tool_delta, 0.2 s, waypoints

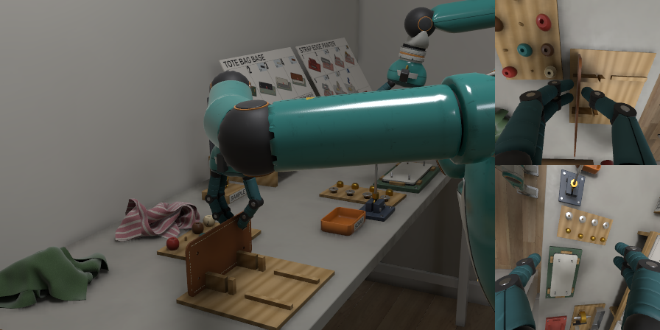R 345 295 1415, -22 98 0, -93 -21 29, 112, tips 0 -65 145, 12 64 147, -12 64 147. L -34 387 1025, 0 100 0, 85 0 -52, 11, tips 0 15 145, 12 -14 146, -12 -13 146. Base. Camera 484, -1 27 96, 100 3 0

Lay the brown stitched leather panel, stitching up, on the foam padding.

R555515475493504491501t500500500i500500500m500500500 L500500500500500500493t500496500i500504500m500504500
